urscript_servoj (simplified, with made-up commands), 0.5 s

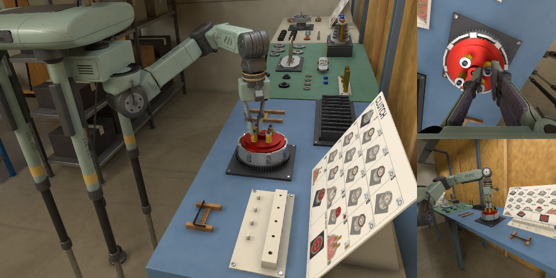R joints -56 112 77 108 65 95 13, 668 -24 137, 1 0 -100, -94 -35 0, 15. Torso joints 617. Base. Camera 834 -919 605, -29 82 -49, 95 29 -8
servoj([-0.9727, 1.9503, 1.3381, 1.8893, 1.1414, 1.6560, 0.2286])
rq_move(223)
set_torso([0.617])
set_base([0.000, 0.000, 0.0000])

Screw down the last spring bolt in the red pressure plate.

servoj([-0.9780, 1.9479, 1.3368, 1.8950, 1.1392, 1.6563, -0.9621])
set_torso([0.618])
set_base([0.000, 0.000, -0.0001])
